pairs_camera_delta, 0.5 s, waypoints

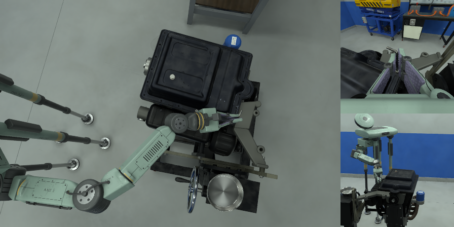R 251 19 880, 94 -6 35, 12 98 -16, 4. Camera 1885, 0 -17 -99

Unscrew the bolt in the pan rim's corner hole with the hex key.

position x=+0 y=+2 z=+1 rotation rx=-0.6 ry=-3.5 rz=-21.6 grip=-4
